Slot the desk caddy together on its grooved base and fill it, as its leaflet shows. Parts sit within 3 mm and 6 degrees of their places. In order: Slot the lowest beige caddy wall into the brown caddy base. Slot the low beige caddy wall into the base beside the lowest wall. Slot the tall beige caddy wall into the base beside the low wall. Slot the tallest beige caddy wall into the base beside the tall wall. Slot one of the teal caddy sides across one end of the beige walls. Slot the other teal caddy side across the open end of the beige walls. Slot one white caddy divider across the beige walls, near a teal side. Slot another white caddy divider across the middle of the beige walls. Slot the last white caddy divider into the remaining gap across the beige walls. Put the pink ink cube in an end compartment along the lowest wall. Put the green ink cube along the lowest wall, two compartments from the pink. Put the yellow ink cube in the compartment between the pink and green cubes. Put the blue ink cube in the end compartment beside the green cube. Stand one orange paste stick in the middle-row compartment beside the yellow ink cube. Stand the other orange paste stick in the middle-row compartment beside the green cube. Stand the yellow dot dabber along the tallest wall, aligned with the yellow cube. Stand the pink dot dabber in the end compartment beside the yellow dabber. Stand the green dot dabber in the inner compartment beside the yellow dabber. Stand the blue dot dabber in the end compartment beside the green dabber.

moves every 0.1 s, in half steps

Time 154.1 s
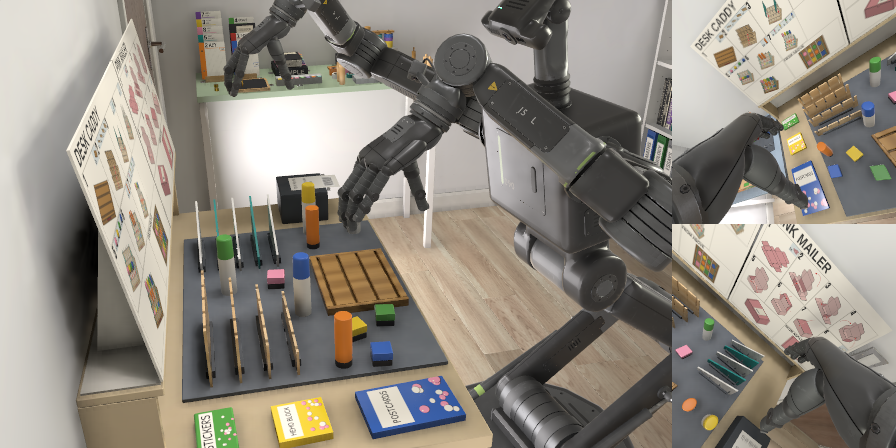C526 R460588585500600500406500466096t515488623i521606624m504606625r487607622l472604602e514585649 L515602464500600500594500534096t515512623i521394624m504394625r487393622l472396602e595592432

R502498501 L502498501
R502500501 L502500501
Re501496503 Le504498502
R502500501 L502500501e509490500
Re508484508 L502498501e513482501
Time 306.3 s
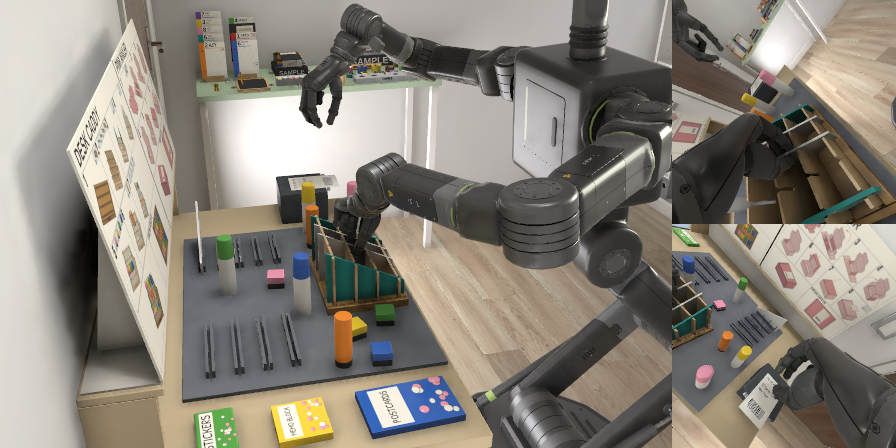C526 R491612607500600500410500456015t515532624i524562625m506562625r490541566l478539560e554595677 L507651529478597504514507401000t515459624i524445626m507446626r490457555l478459550e563596440

hold
L503498499t501491497i499503499m499506498
L503496499t501500500i500501500m500501500
Lt500501500i500499500m500499500
L501496498t500501500i500498500m500498500
Lt500501500i500497500m500498500
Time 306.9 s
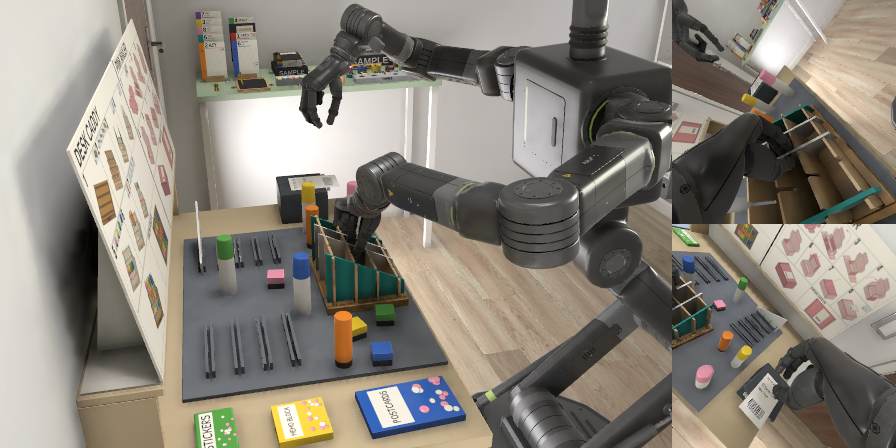C526 R491612607500600499410500456015t515532624i524562625m506562625r490541566l478539560e554595677 L507651529478597504514507401003t516462625i524444626m507445626r490457555l478459550e563596440

Lt500502500i500497500m500497500
Lt500505500i500495500m500494499r500501504l500501503
Li500497500m500495499
R501498498m501499500 L503496499r500502507l501502506
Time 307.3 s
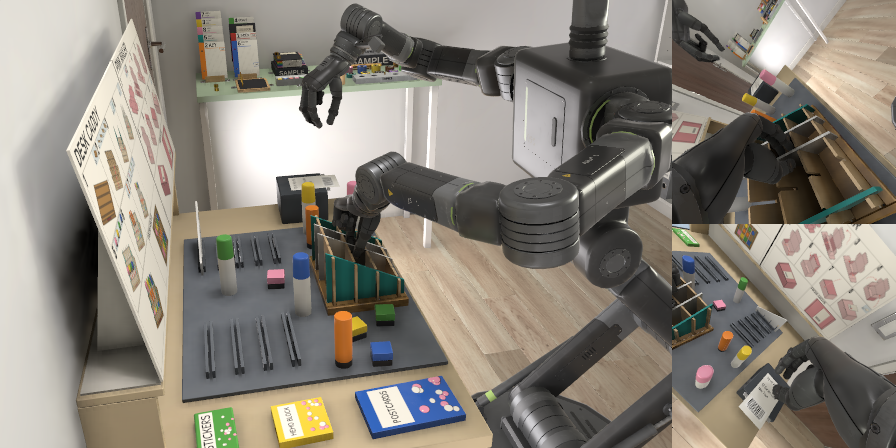C526 R491612607500600499410500456015t515532624i524562625m506562625r490541566l478539560e554595677 L506651529478597504514507401012t516466625i524439626m507439625r490458558l478459553e563596440

R491502490501500503500 L503486499r500501504l501501503
R477510477500502504500 L503474499
R459522460501504507500 L503468497r500500502l500500502
R441530446501506512500 L503470493l500500503
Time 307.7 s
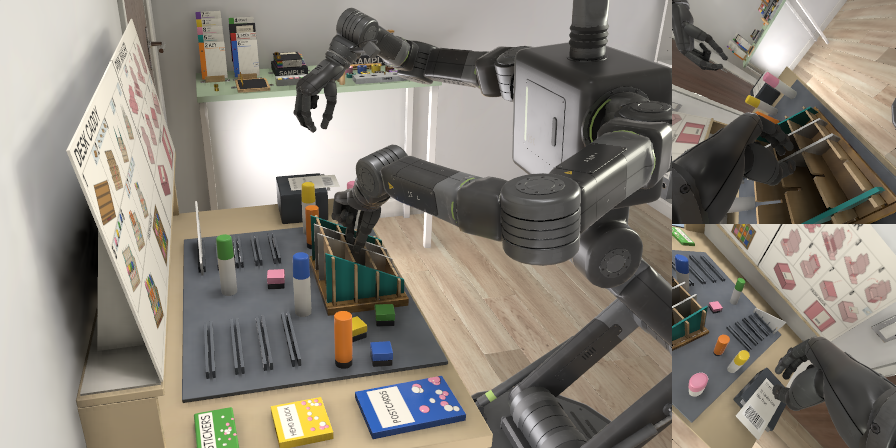C526 R486615603498600500410498457014t515532624i524562625m507561625r490541566l478539560e549597674 L507647529478597504514507401013t516467625i524439626m507438625r490459563l478461557e563594440

R429536434504510517500 L505474478501498498500t499501500r500500502l500500502e513482486
R424540429504512521500 L510476463501492498500r500500502l501500502
R423542427503512523500 L515470441501482498500
R423540427502512525500 L519464427502472496500
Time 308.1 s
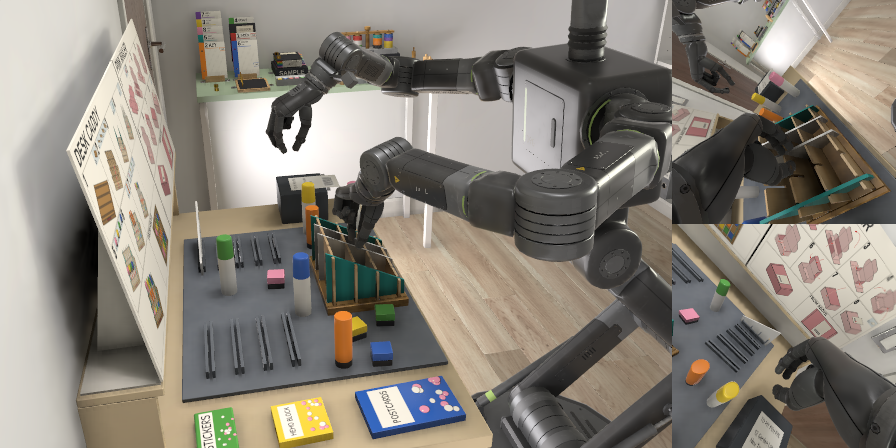C526 R470623590486599502408488463014t515532624i524562625m507561625r490541566l478539560e538604662 L508642522479598503519507402014t515468625i524439626m507438625r490459565l479461560e568591435

R422540429502512525500e455530430 L518462420504466495500
R420542428501514527500e457530424 L519466421505464493500
R420542430502514525500 L517468427505462493500
R420544428502512525500 L515470430503462493500
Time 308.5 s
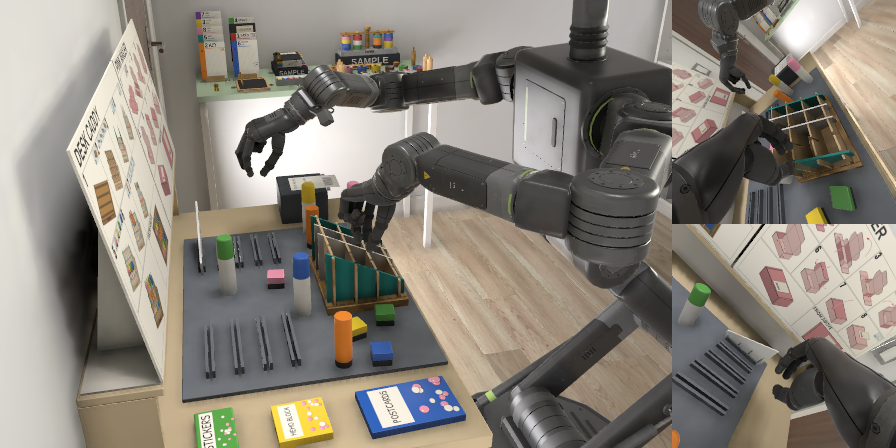C526 R454631576471595506408474471014t515532624i524562625m507561625r490541566l478539560e529610648 L511636507482598501543509410014t515468625i524439626m507438625r490459566l479461560e581588427

R420542430503512523500 L515470432502462495500
R421542430503512523500 L516470435502462495500
R428540435502510521500 L515472437502460495500
R437534444502506516500e484512418 L514472438503462493500e548484484
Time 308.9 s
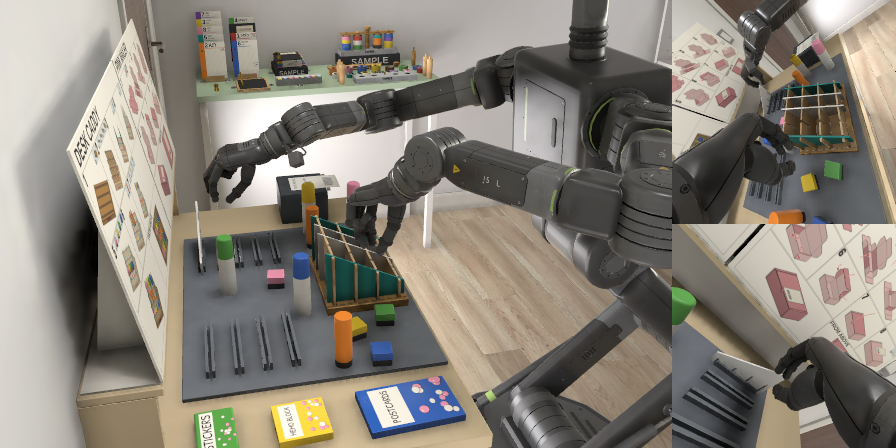C526 R437639563458590511411462477014t515532624i524562625m507561625r490541566l478539560e523616629 L514630493486599499565508425014t515468625i524439626m507438625r490459566l479461560e592586422

R452524461500504509500e488502438 L513472440503462493500
R464516473499502506500 L515470441502462495500
R475514482 L515472441502462495500
R480512485 L514470438502462495500
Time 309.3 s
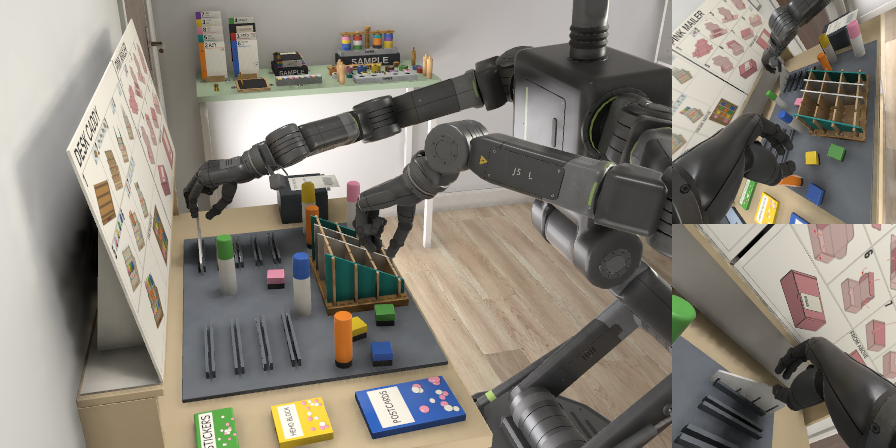C526 R429644556455588512412458478014t515532624i524562625m507561625r490541566l478539560e521616619 L516625481491600498583507445014t515468625i524439626m507438625r490459566l479461560e601584419

R488514493 L513470436502462495500
R496518498 L516470435503462493500
R501514503 L516468433503462493500
L516466428502462495500
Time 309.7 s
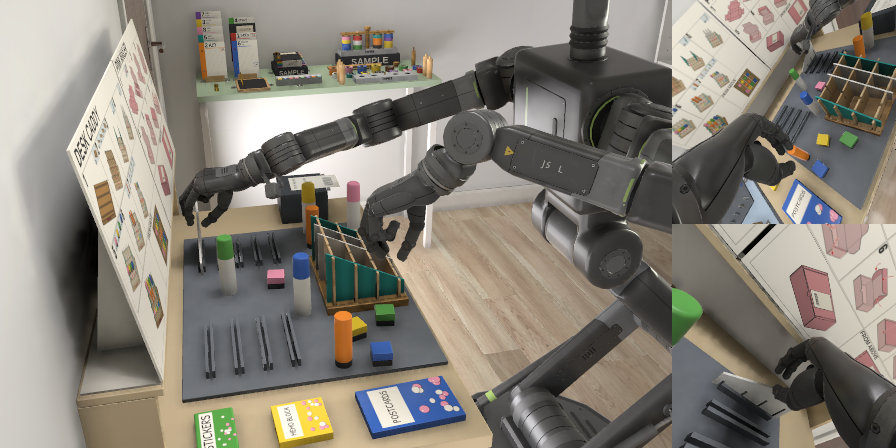C526 R427648555455588512412458478014t515532624i524562625m507561625r490541566l478539560e521618616 L519620467495600499595504468014t515468625i524439626m507438625r490459566l479461560e609584418

L516466424502464495500
L518466425502466495500
L514470438502474496500
L510478458499484497500
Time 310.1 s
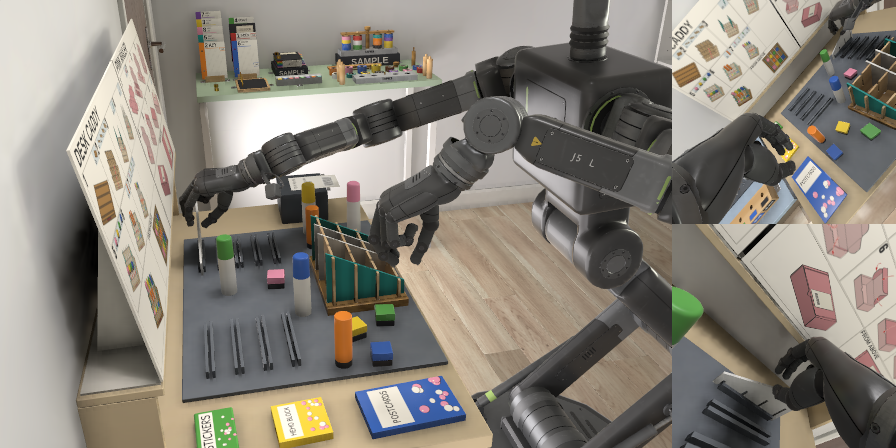C526 R427647555454588512412457478014t515532624i524562625m507561625r490541566l478539560e521618616 L522614453499600500600501491014t515468625i524439626m507438625r490459566l479461560e616584417

L504488480499492497500
hold
L501498503500500500500
hold
hold
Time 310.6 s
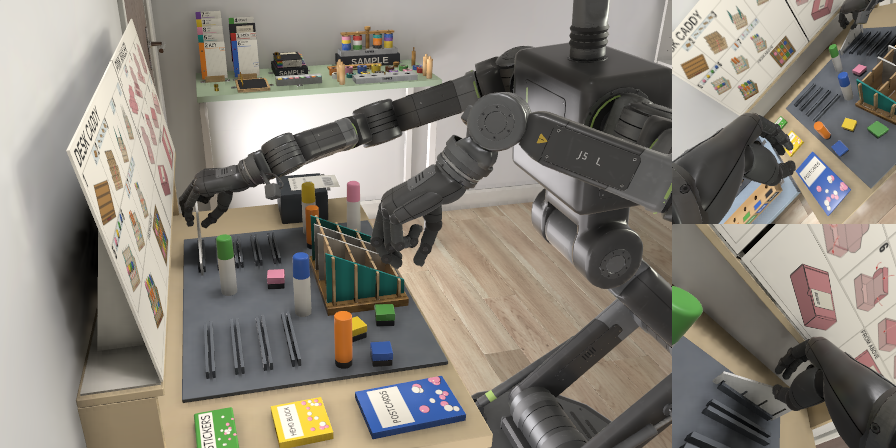C526 R427648555454588512412457478014t515532624i524562625m507561625r490541566l478539560e521618616 L522612450500600500600500494014t515468625i524439626m507438625r490459566l479461560e616584417

L503496503
hold
R500498504
hold
hold
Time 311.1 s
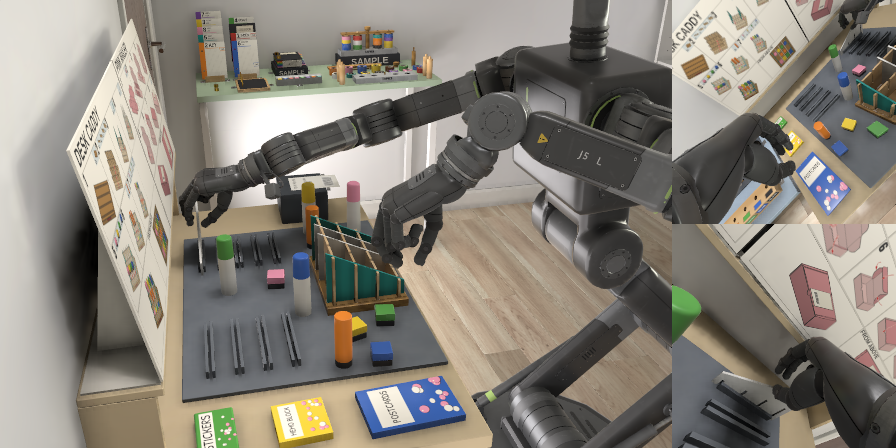C526 R427648555454588512412457478014t515532624i524562625m507561625r490541566l478539560e521618617 L522612450500600500600500494014t515468625i524439626m507438625r490459566l479461560e616584417

hold
R500508504500500496500
R498518504502500490500
R495522502505500478500
R496518500507500470500
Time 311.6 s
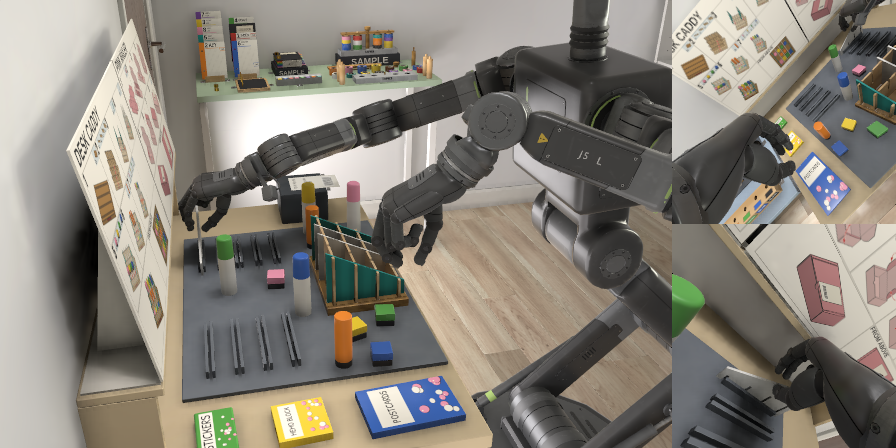C526 R427651556461591513409464478014t515532624i524562625m507561625r490541566l478539560e521617614 L523612450500600500600500494014t515468625i524439626m507438625r490459566l479461560e616584417

R496516500506502466500
R498516499505500469500t500503500i500497500m500497500
R500512500504500480500t500505500i500495500m500495500
R501506503t500505500i500495500m500495500
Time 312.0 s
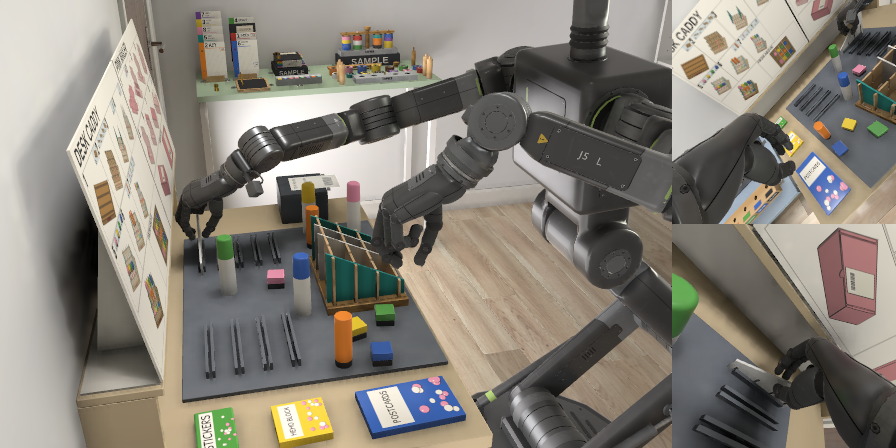C526 R427655555480597517404484477009t515535624i524559626m507558625r490541566l478539560e519612606 L522612450500600500600500494014t515468625i524439626m507438625r490459566l479461560e616584417

R501502503t500505500i500494500m500495500
Rt500505500i500494500m500495500
Rt500503500i499494500m500495500
Rt501506497i499497498m499497498r500500499l501500499
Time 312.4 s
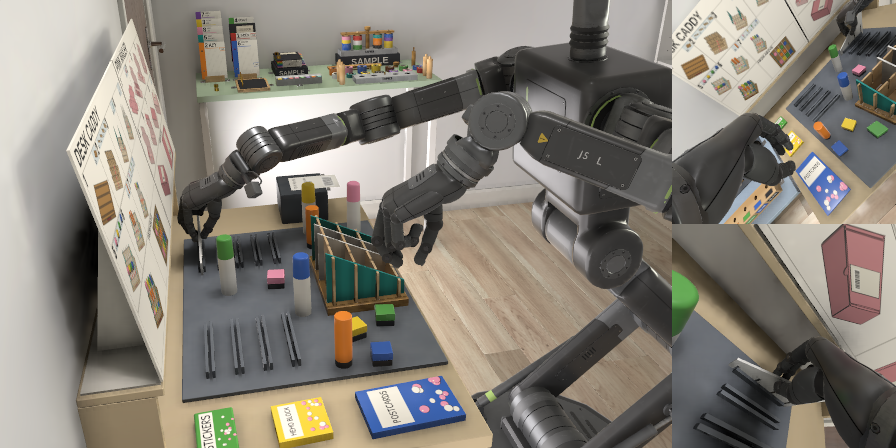C526 R427655555480597517404485477001t515538625i525554627m507554626r490541566l478539560e519612605 L523612450500600500600500494014t515468625i524439626m507438625r490459566l479461560e616584417

Rt501513495i498495497m499495497r500500497l501500497
Rt502518492i498494496m499494495
Rt502517494i498493497r500500497l501500497
Ri498492497m499492496r500500497l501501497
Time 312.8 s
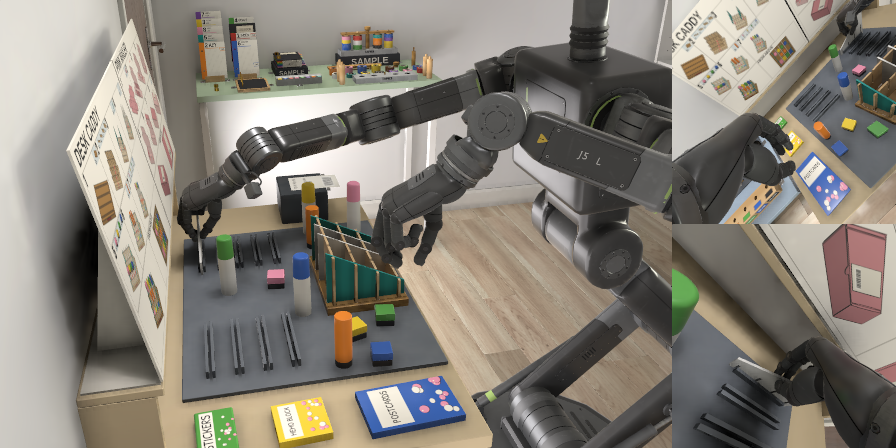C526 R426655555480597517404485477000t515540624i524554625m506554625r490540563l479539557e519612605 L522612450500600500600500494014t515468625i524439626m507438625r490459566l479461560e616584417

Rr500500497
Rr500500497l500500498
Rr500500497l500500498
R503496503
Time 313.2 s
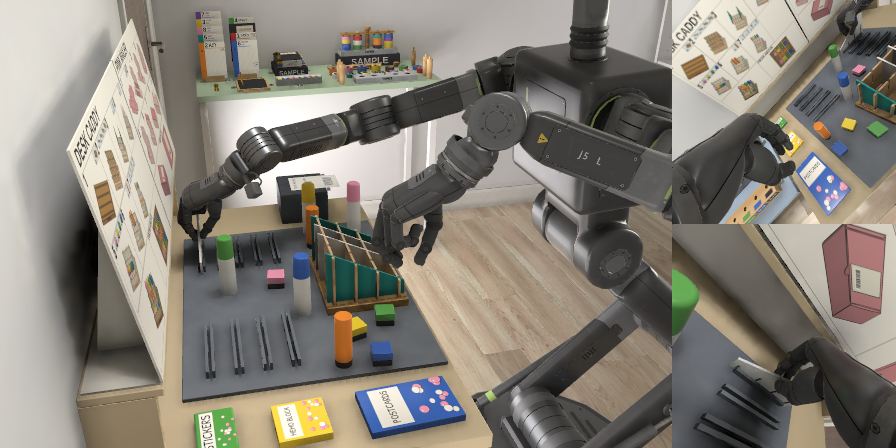C526 R427655555480597517404485477000t515540624i524554625m506554625r490540559l479539554e519612605 L522612450500600500600500494014t515468625i524439626m507438625r490459566l479461560e616584417

R503494503r500501498l500501498
R501486503
R502476501
R504458502r499501499l500501499
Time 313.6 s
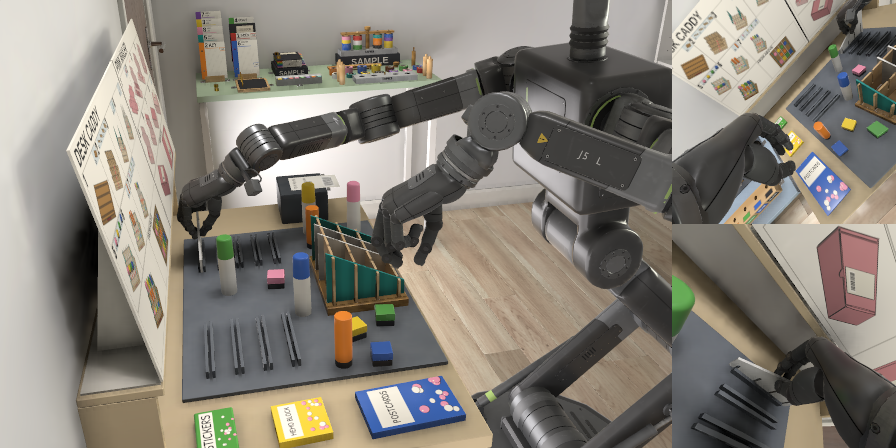C526 R427653555480597517404484477000t515540624i524554625m506554625r490541557l479540552e519612606 L522612450500600500600500494014t515468625i524439626m507438625r490459566l479461560e616584417

R509444504
R514430504e492470518
R517426505t501515494r500501499e492466518
R515432506
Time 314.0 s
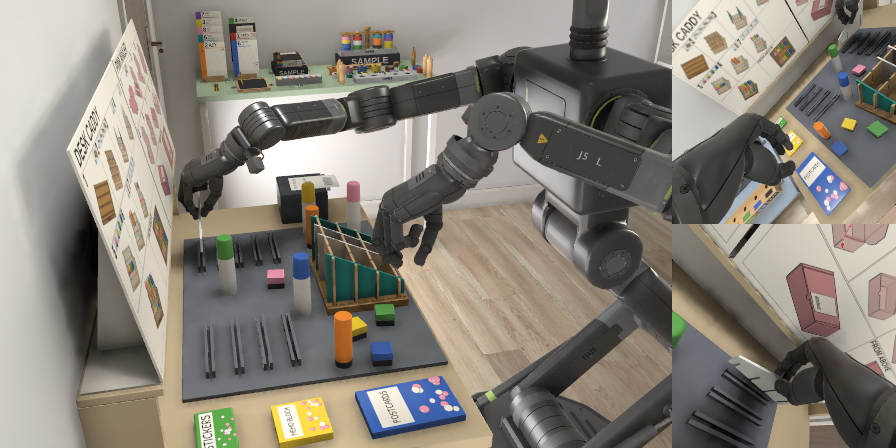C526 R429641556480596517404484477000t515540624i524554625m506554625r490542557l478541551e518607609 L522612450500600500600500494014t515468625i524439626m507438625r490459566l479461560e616584417

R511454505
R512462503
R517452501
R534438493500492500500
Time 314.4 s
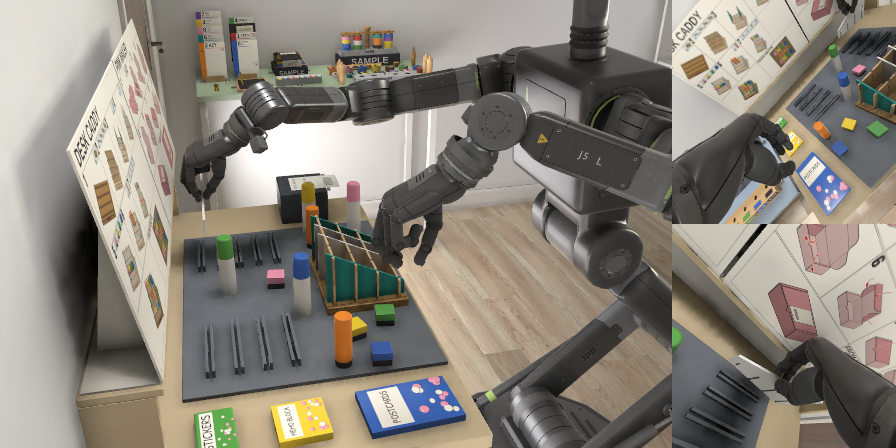C526 R431632556480597517404484477000t515540624i524554625m506554625r490542556l478541551e517603611 L522612450500600500600500494014t515468625i524439626m507438625r490459566l479461560e616584417

R557432484500478500500
R576442477501466498500
R582462473501460498500
R579482469501458498500e505504539
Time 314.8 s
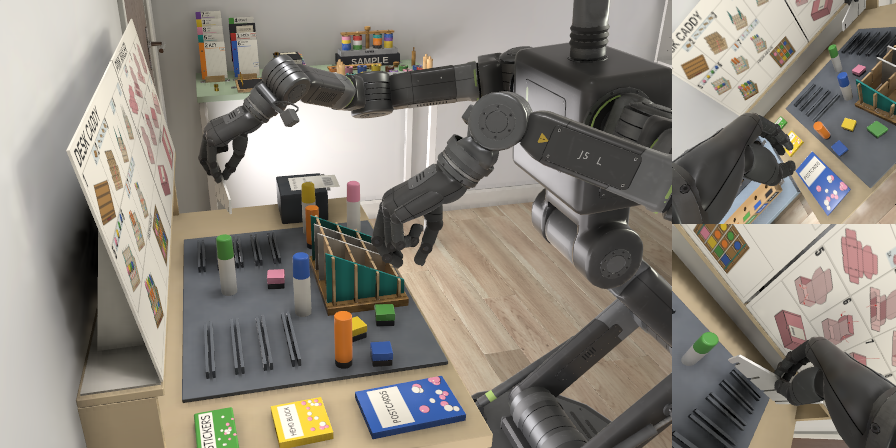C526 R444621551477596513410484459000t515540624i524554625m506554625r490542556l478541551e517602618 L523612450500600500600500494014t515468625i524439626m507438625r490459566l479461560e616584417

R575494470501458498500
R570498470501458498500
R568500471501458498500
R567500473501458498500
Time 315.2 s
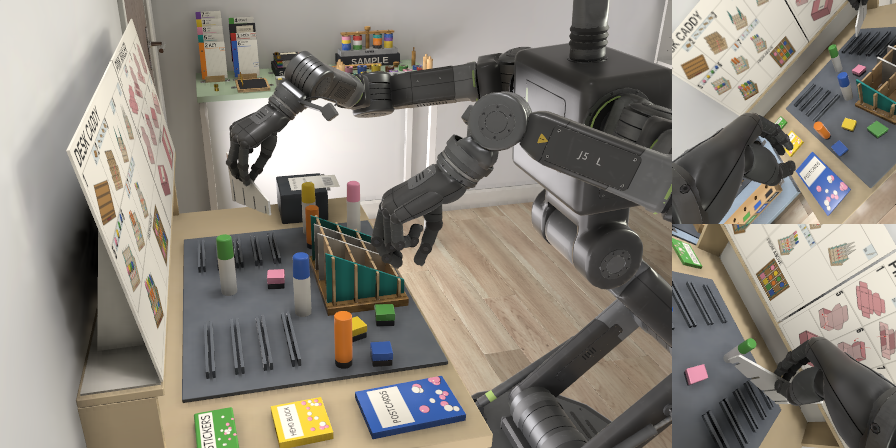C526 R457621544475596508425485435000t515540624i524554625m506554625r490542556l478541551e519604624 L522612450500600500600500494014t515468625i524439626m507438625r490459566l479461560e616584417

R567498473501458498500
R564498474501458498500
R562498473501458498500
R562498473501458498500
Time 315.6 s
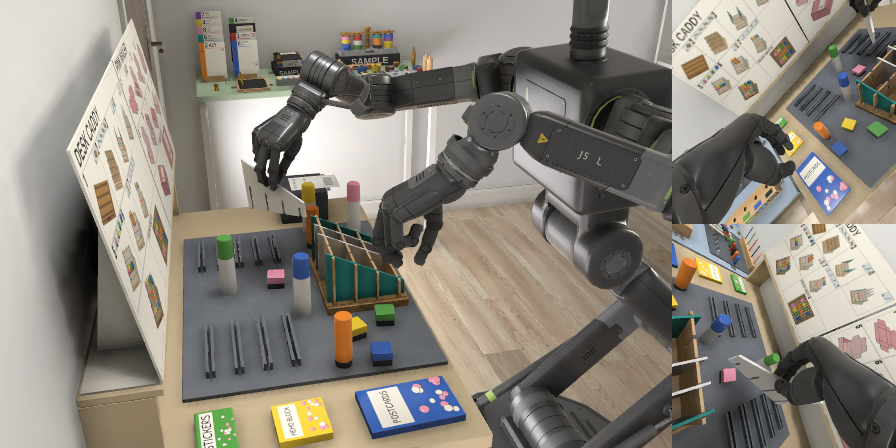C526 R470621538474597501447487416000t515540624i524554625m506554625r490542556l478541551e520605627 L523612450500600500600500494014t515468625i524439626m507438625r490459566l479461560e616584417

R564498474501458498500
R564498474501458498500
R564498474501460498500
R565498472501460498500
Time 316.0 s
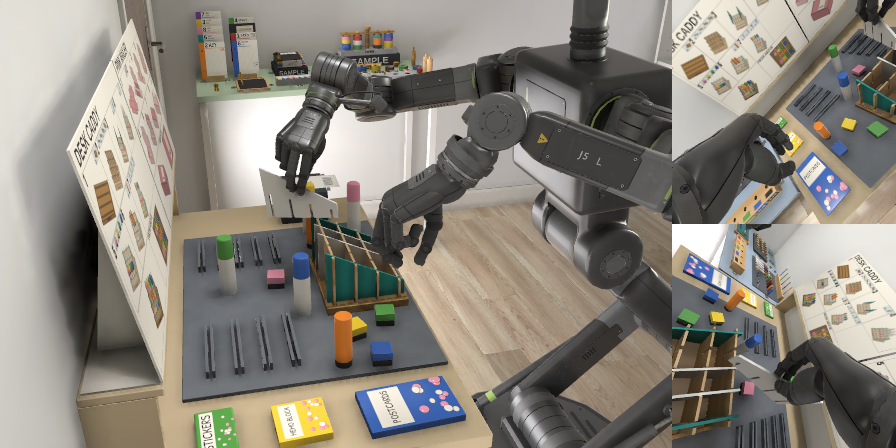C526 R482621532475597495472488405000t515540624i524554625m506554625r490542556l478541551e520607627 L523612450500600500600500494014t515468625i524439626m507438625r490459566l479461560e616584417

R568498471501458498500
R572498471501458498500
R575498468501458498500e497500481
R576498466501460498500
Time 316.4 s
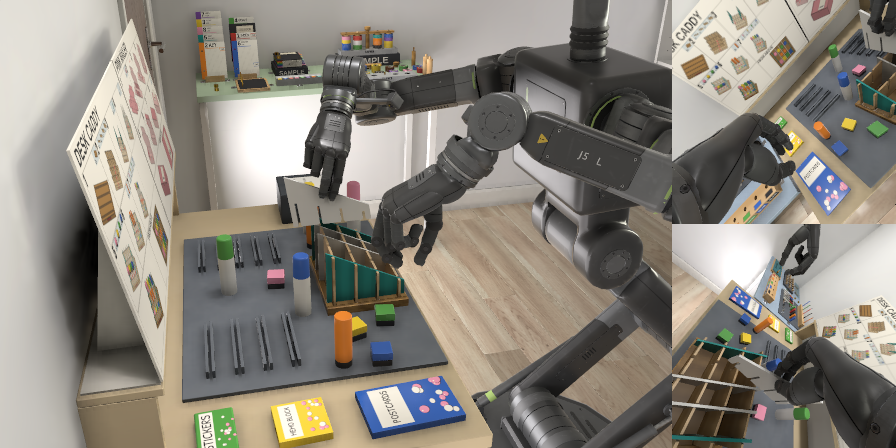C526 R496621525478597489500489401000t515540624i524554625m506554625r490542556l478541551e519608624 L522612450500600500600500494014t515468625i524439626m507438625r490459566l479461560e616584417

R576500466501464498500
R561506475501472498500
R540508485500482500500 L501498503
R518514495498492499500
